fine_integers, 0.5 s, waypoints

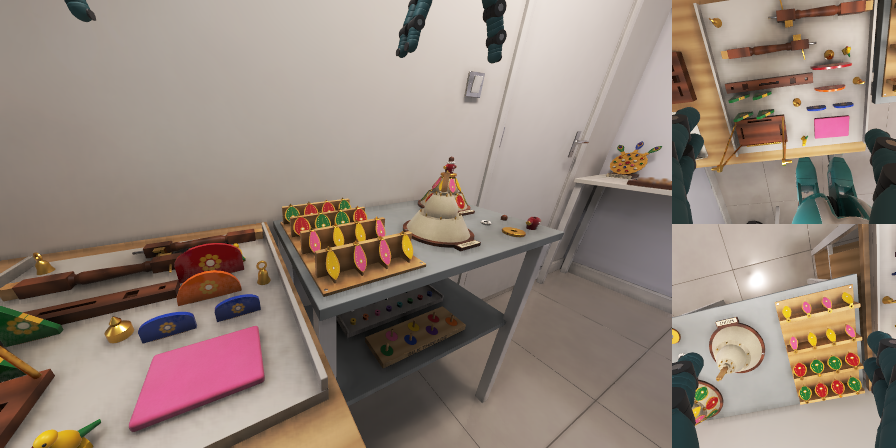R 539 -283 381, 0 0 -100, 0 100 0, 126, tips 0 -75 146, 12 74 147, -12 74 147. L 565 242 394, 0 0 -100, 0 -100 0, 126, tips 0 75 145, 12 -74 147, -12 -74 147. Base. Head -14 22. Camera 199 -23 265, 90 -23 -37, -25 -97 0
53907,-28335,38120,10,31395,58,12610,0,-7489,14558,1151,7364,14674,-1152,7364,14674,56549,24218,39409,-31374,8,-4,12610,0,7515,14544,1151,-7405,14655,-1152,-7405,14655,0,0,0,-2480,3821

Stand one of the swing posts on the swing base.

53792,-28289,38179,9,31394,33,12610,0,-7487,14560,1152,7360,14675,-1152,7360,14675,56448,24240,39476,-31387,6,-51,12610,0,7515,14544,1152,-7405,14655,-1151,-7405,14655,1174,89,-1010,-2491,3800
